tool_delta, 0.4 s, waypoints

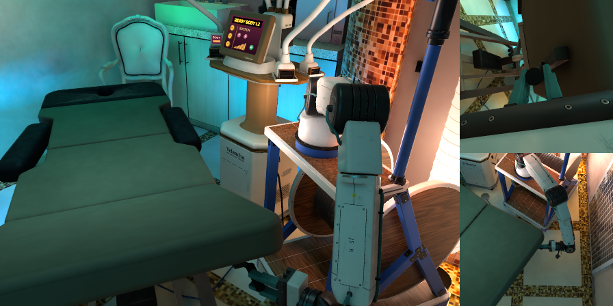R 61 656 574, -81 12 57, -7 -99 11, 22. Camera 1429, 0 49 87, 100 -1 0

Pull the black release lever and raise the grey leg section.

R499514499519503506478
